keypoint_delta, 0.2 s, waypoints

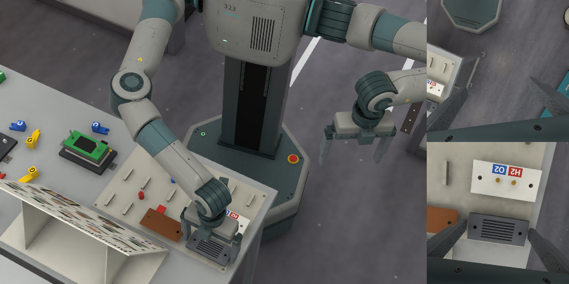R 22 1403 662, 0 100 0, 88 0 -47, 128. L 366 1188 802, 0 100 0, 100 0 8, 128. Base. Camera 2279, 2 81 58, 100 -2 0

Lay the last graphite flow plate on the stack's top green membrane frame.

R499500501512502492489500504 L500500500 B500500500
